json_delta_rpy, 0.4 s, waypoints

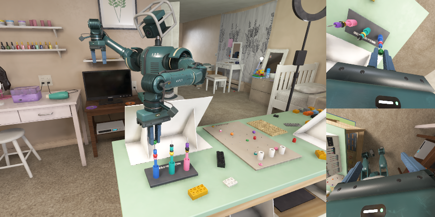R 377 -177 404, 0 0 -100, 0 -100 0, 110. L 565 476 177, 0 0 -100, 97 -25 0, 15. Base. Camera 959 866 504, -70 -62 -35, -66 75 -1

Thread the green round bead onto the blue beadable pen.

{"left": {"position": {"x": 0.0, "y": 0.0, "z": -4.0}, "rotation": {"roll": 0.0, "pitch": -0.1, "yaw": 0.1}, "grip": 0.00}, "base": {"forward": 0.2, "left": 0.0, "turn_left": 0.0}}
